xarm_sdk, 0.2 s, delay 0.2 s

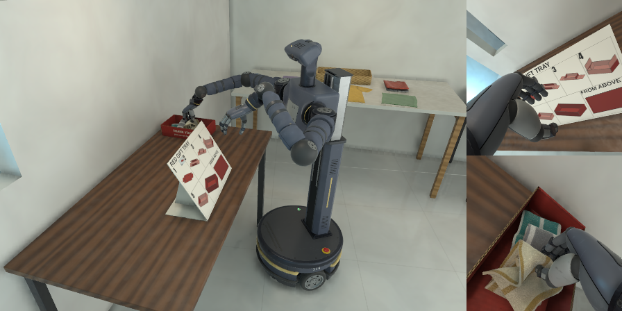R 577 -509 852, -10 7 -99, 83 -55 -12, 9, tips 16 38 123, 20 62 125, 4 63 125, -12 58 121, -27 60 109. L 460 171 1096, 13 -3 -99, -97 22 -14, 52, tips 15 -13 124, 21 -80 125, 4 -80 125, -13 -80 122, -28 -82 110. Base. Camera 753 1400 1703, -20 -84 -50, -97 24 -1
right.set_servo_cartesian([576.6, -508.5, 851.9, -173.0, -0.3, 56.4])
right.set_gripper_position(84)
right.move_thumb(16.0, 37.8, 123.0)
right.move_index(20.4, 61.9, 124.8)
right.move_middle(4.2, 62.8, 125.1)
right.move_ring(-12.4, 58.0, 121.2)
right.move_little(-27.3, 60.4, 108.7)
left.set_servo_cartesian([460.2, 170.7, 1095.8, -172.1, 0.0, -102.8])
left.set_gripper_position(456)
left.move_thumb(14.7, -13.4, 124.3)
left.move_index(21.0, -79.6, 125.1)
left.move_middle(4.0, -80.2, 125.3)
left.move_ring(-13.0, -80.0, 121.7)
left.move_little(-27.7, -82.3, 109.5)
base.move(0.0, 0.0, 0.0)

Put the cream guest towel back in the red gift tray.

right.set_servo_cartesian([580.3, -510.8, 857.2, -171.3, 0.0, 56.4])
right.set_gripper_position(192)
right.move_thumb(14.9, 27.1, 124.2)
right.move_index(21.4, 66.0, 124.9)
right.move_middle(4.1, 66.1, 125.1)
right.move_ring(-12.4, 66.6, 121.2)
right.move_little(-27.4, 69.0, 109.0)
left.set_servo_cartesian([460.1, 170.7, 1095.9, -172.1, 0.0, -102.8])
left.set_gripper_position(459)
left.move_thumb(14.7, -13.1, 124.3)
left.move_index(21.0, -79.0, 125.2)
left.move_middle(4.0, -79.9, 125.3)
left.move_ring(-12.9, -79.4, 121.8)
left.move_little(-27.5, -81.6, 109.5)
